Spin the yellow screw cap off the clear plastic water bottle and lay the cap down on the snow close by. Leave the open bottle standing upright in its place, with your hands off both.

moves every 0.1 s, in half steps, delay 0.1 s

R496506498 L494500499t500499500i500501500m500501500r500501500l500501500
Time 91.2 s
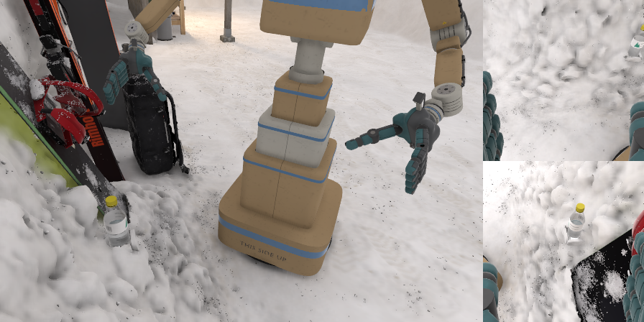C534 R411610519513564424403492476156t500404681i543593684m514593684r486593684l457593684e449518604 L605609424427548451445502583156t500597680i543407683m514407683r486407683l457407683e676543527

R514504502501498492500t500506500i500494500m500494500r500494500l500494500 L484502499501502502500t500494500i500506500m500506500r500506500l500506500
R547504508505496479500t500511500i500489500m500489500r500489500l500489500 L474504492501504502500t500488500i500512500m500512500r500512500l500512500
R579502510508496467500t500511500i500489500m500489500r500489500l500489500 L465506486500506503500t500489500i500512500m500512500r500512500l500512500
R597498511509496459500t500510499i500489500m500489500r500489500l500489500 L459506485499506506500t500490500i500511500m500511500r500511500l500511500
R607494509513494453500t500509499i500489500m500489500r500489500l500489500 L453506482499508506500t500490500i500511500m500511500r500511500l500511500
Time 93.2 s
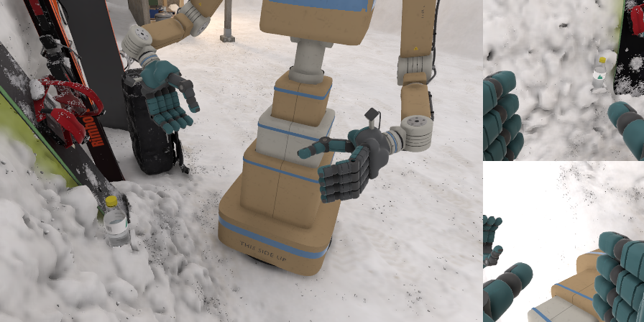C534 R465602460558568455446574541078t500447681i543551684m514551684r486551684l457551684e455553567 L557608409407529479478499598109t500569680i543434684m514434684r486434684l457434684e643568499

R438488401531532515500 L447504482498514501500
R427488410532536517500 L447502482498512501500
R415484421532538521500i500501500m500501500r500501500l500501500 L447502482500512500500
R408480434534540523500 L447502482500514500500
R398472448533542525500 L447502482500514500500
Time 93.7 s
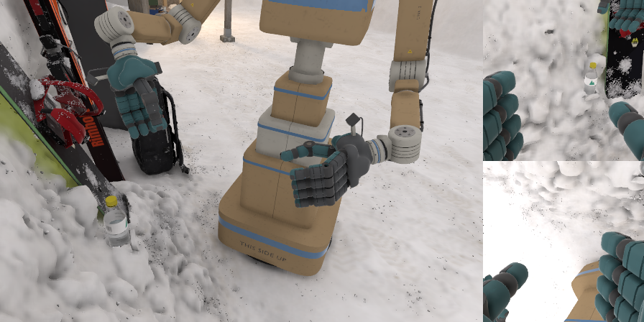C534 R446597435533587464456548576086t500443681i543554684m514554684r486554684l457554684e451554537 L543608405404528491491500600110t500570680i543434684m514434684r486434684l457434684e632570486

R394468463532542527500 L448502483500512500500
R393462479530544528500 L449500485500512500500
R394458490529544526500 L452500488500510500500
R404456500526542526500 L460500489499510498500
R419458507522536524500 L467502492500508497500
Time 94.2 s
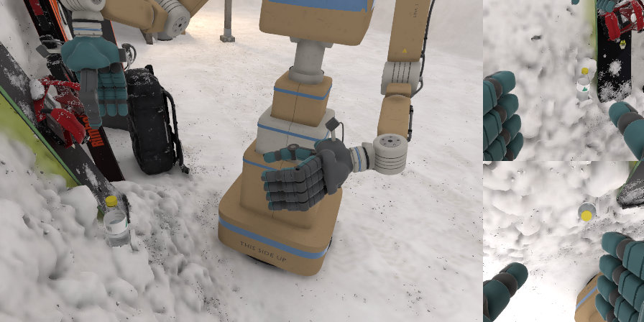C534 R417586428500599484485515598086t500442681i543554684m514554684r486554684l457554684e445543513 L529608401404527503503500600110t500570680i543434684m514434684r486434684l457434684e621568473

R447474509513524515500 L476500495502504499500
R474492504507510507500
R491504501
hold
L499504498
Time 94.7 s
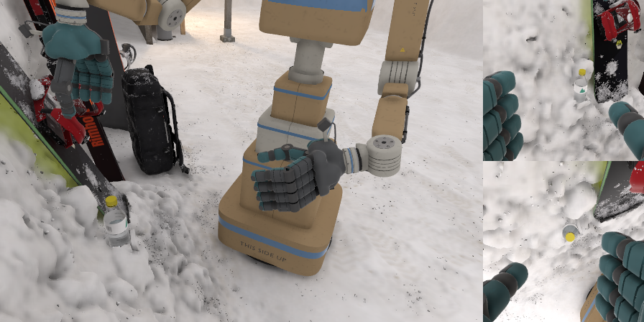C534 R408580430489599494499506600086t500442681i543554684m514554684r486554684l457554684e444537506 L526607400404527506506499600110t500570680i543434684m514434684r486434684l457434684e617567469

hold
hold
L496506498
L496508498
hold
hold
